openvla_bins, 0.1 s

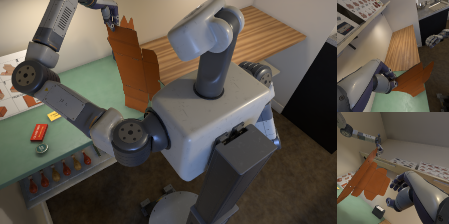R 205 -202 1183, -89 1 45, -33 -68 -65, 30, tips 15 24 124, 21 69 125, 4 69 125, -13 70 122, -28 71 109. L -213 -336 924, 12 66 74, -48 69 -54, 0, tips 15 -39 124, 21 -51 125, 4 -51 124, -12 -49 121, -28 -50 109. Base. Camera 1873, 3 -64 -77

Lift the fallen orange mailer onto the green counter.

128 128 128 128 128 128 80 128 128 128 128 128 128 128 128 128 128 128 128 128 128 128 124 135 122 130 129 128 0 128 128 128 128 128 128 128 128 128 128 128 128 128 128 128 128 128 128
